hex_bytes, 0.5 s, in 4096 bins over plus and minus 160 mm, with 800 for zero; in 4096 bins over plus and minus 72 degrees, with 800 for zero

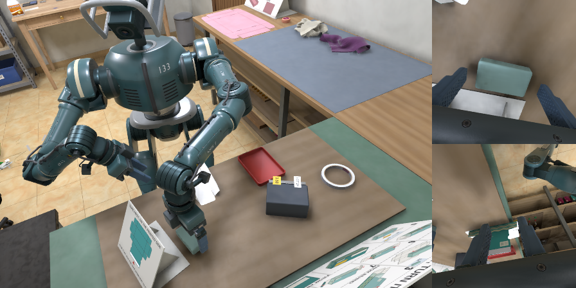R -271 601 570, 48 85 22, -40 0 91, 40. L -128 645 394, 0 100 0, 63 0 -77, 105. Base. Camera 693, -6 66 75, 100 9 0

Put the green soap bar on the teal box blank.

800800800800800800A2E7FF7FF8CE8008008000BA800800800
